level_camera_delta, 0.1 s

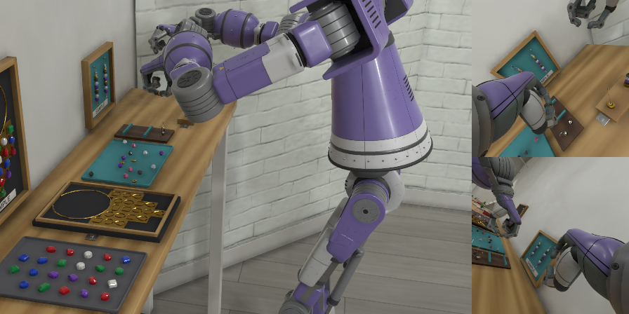R -211 572 1839, -47 74 -47, -53 -67 -52, 8, tips 17 31 106, 18 64 108, 6 43 74, -10 40 66. L -186 621 1631, -2 100 1, 88 2 -47, 0, tips 18 -35 106, 19 -56 108, 7 -44 64, -10 -42 57. Base. Camera 729, 2 44 90, 100 -4 0

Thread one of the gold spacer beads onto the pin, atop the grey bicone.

R500501500500500500501t500499500i500500500m500500500r500500501 L525484547499493499499t500496498i500503498m500500500r500501501
